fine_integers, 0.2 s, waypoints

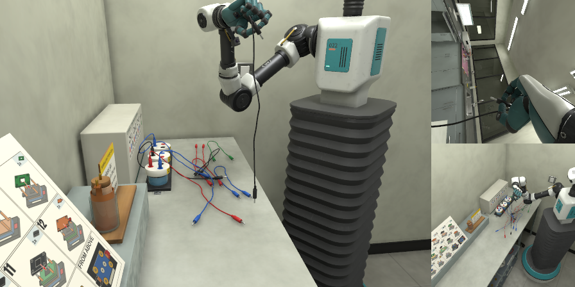R 470 -52 529, 54 72 -43, -44 69 58, 1, tips 18 34 107, 19 54 109, 7 45 62, -10 43 56, -22 42 51. Base. Camera 1158 448 512, -69 -65 -33, -69 73 0
47000,-5200,52928,-2420,21633,9895,68,1776,3408,10654,1870,5416,10853,662,4536,6199,-988,4342,5571,-2249,4174,5059,0,0,0

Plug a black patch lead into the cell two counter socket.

47006,-5189,52931,-2420,21631,9895,0,1800,4279,10153,2164,4142,9972,663,4537,6212,-994,4349,5570,-2221,4168,5066,2,1,-5
